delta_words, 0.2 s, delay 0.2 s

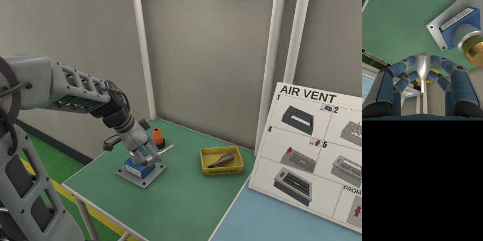R -122 541 613, 37 92 13, -35 0 94, 26, tips 19 -20 146, 18 22 146, -18 17 145, -18 -16 145. Camera 684, -3 55 83, 100 6 0

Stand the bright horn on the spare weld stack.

R left 18 up 52 away 23 tipaway 5 cw 8 tipright 16 close 15t500517493i500476490m500483493r500515494
